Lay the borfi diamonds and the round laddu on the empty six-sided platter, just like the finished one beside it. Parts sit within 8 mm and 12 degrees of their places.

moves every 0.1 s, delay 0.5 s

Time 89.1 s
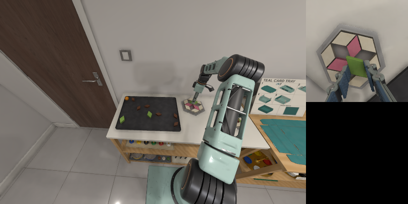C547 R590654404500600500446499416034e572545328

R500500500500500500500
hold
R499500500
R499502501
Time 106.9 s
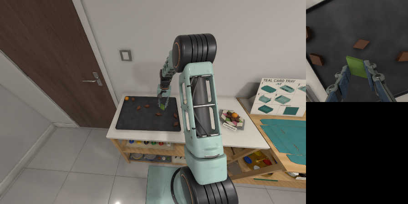C547 R522654390500600500402500519034e527527323

R548500518501496500500
R548500518500497499500
R548501518500497499500
R547502517500496500500
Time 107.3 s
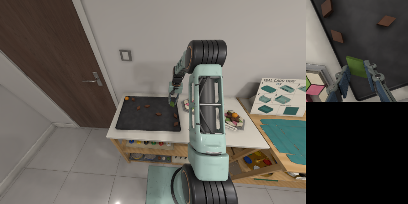C547 R541654397500600499401500515034e537532327

R545504517501496500500
R537507515501497500500
R529509511500497499500
R519510507500497499500
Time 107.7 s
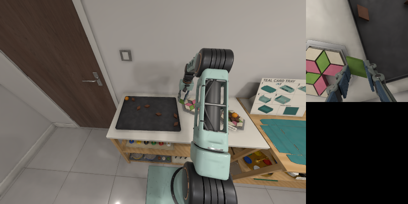C547 R564654406500600499400500509034e548539332

R509510504
R503506501501499500500
R500502500
hold
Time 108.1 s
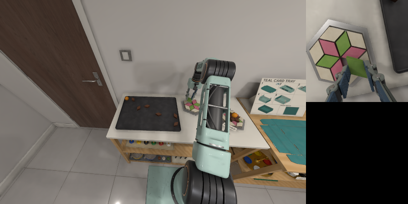C547 R582656413499600500400499504034e559550336

hold
R500503500
R500506500500499499500
R500509499
